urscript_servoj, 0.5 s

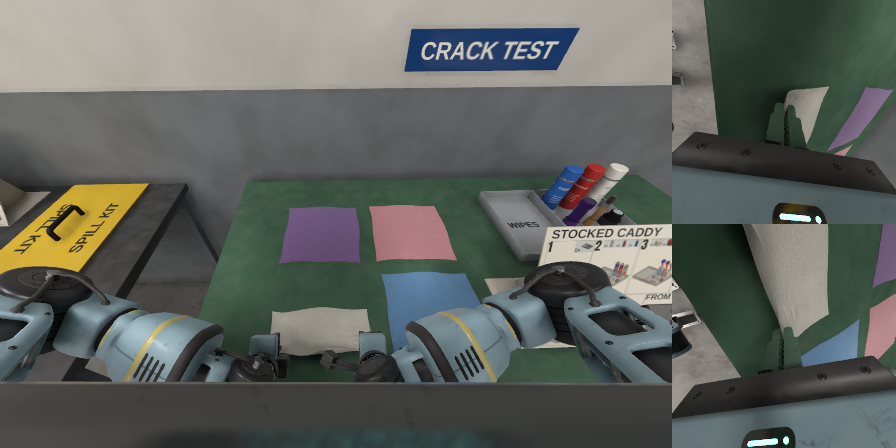R joints 69 22 -116 123 -163 91 26, 293 -68 26, 53 1 -85, 85 0 53, 3. L joints 70 34 -119 130 12 -88 25, 289 136 28, 52 1 -85, 85 1 52, 3. Torso joints 513. Base. Head 0 46. Camera 98 0 640, 70 0 -72, 0 -100 0
servoj([1.2095, 0.3815, -2.0312, 2.1540, -2.8529, 1.5861, 0.4488]) # right
rq_move(248) # right
servoj([1.2300, 0.5897, -2.0850, 2.2716, 0.2101, -1.5346, 0.4345]) # left
rq_move(248) # left
set_torso([0.513])
set_base([0.000, 0.000, 0.0000])
set_head([0.0017, 0.7986])

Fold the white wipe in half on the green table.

servoj([1.2050, 0.3795, -2.0325, 2.1728, -2.8564, 1.6070, 0.4560]) # right
rq_move(193) # right
servoj([1.2240, 0.5896, -2.0868, 2.2891, 0.2038, -1.5537, 0.4395]) # left
rq_move(192) # left
set_head([-0.0001, 0.7986])
